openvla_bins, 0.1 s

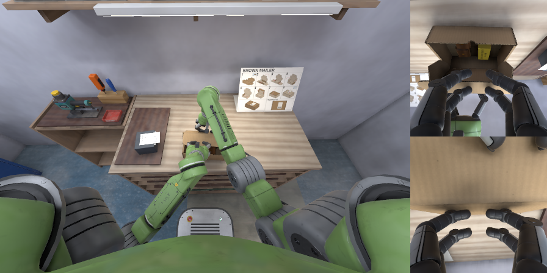R 15 -39 754, 0 44 90, -100 -6 3, 23, tips 18 -20 130, 18 19 130, -18 20 131, -18 -20 131. L -28 49 671, 4 -20 98, -100 -5 3, 24, tips 19 20 147, 18 -20 147, -18 -20 146, -18 20 147. Base. Head 0 57. Camera 774, 0 -55 -84

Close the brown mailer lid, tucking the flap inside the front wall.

128 128 137 124 128 128 48 128 128 128 128 128 128 128 128 128 128 128 128 128 130 133 128 128 128 48 128 128 128 128 128 128 128 128 128 128 128 128 128 128 128 128 128
